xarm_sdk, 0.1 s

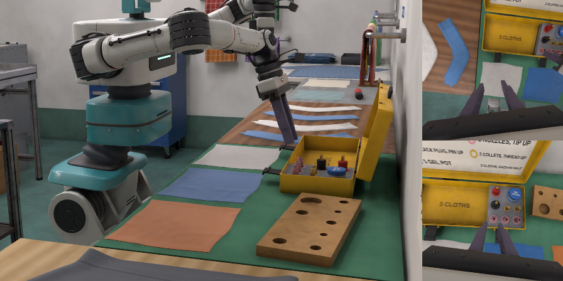R 519 -58 913, 32 -2 -95, -8 -100 -1, 30. L 396 187 1051, 0 0 -100, 26 -97 0, 50. Base. Camera 740 -1544 1265, -28 93 -23, 96 28 -1
right.set_servo_cartesian([518.7, -57.8, 913.4, -179.7, -18.9, -5.0])
right.set_gripper_position(199)
left.set_servo_cartesian([396.2, 186.5, 1050.6, 179.9, 0.0, 15.1])
left.set_gripper_position(330)
base.move(0.0, 0.0, 0.0)

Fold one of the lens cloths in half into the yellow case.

right.set_servo_cartesian([502.4, -53.1, 914.5, -179.1, -17.0, -13.6])
left.set_servo_cartesian([389.3, 195.3, 1031.6, 179.9, 0.7, 22.6])
base.move(0.1, -0.1, 0.0)
